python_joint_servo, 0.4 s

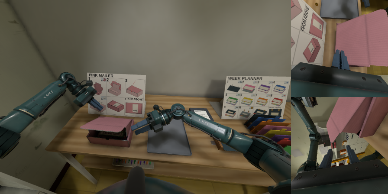R joints 43 37 -59 99 -59 55 9, 390 17 170, -21 94 -28, 19 -24 -95, 44. L joints 63 37 -51 62 -83 95 -91, 552 221 167, -12 -58 -80, -94 32 -9, 3. Torso joints 429. Base. Head -4 38. Camera 116 -6 570, 79 -6 -61, -7 -100 0
right.servo_j([0.743, 0.641, -1.033, 1.733, -1.030, 0.956, 0.161])
right.gripper.move(0.044)
left.servo_j([1.106, 0.646, -0.886, 1.075, -1.441, 1.654, -1.586])
left.gripper.move(0.003)
torso.move(0.429)
base.move(0.000, 0.000, 0.000)
head.move(-0.073, 0.659)

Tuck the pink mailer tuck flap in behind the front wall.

right.servo_j([0.637, 0.662, -1.010, 1.785, -0.949, 0.798, 0.309])
left.servo_j([1.080, 0.633, -0.880, 1.095, -1.421, 1.624, -1.511])
left.gripper.move(0.004)
